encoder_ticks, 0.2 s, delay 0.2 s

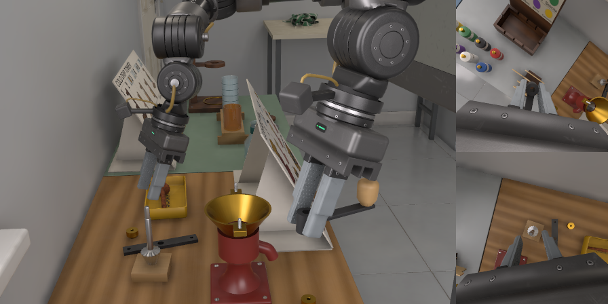R joints 89 19 -103 89 -65 -18 -38, 622 -123 181, 35 8 -93, 27 -96 2, 40. L joints 124 40 -124 133 -68 -9 9, 477 296 317, 35 7 -94, 19 -98 0, 23. Torso joints 774. Base. Camera 683 793 618, -21 -90 -38, -97 24 -3
3063,2265,871,3060,1313,1839,1618,40,3462,2508,637,3565,1271,1949,2148,23,774,0,0,2048

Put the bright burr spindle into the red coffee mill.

3053,2264,886,3058,1313,1829,1628,40,3459,2508,637,3565,1272,1947,2148,0,776,0,0,2048
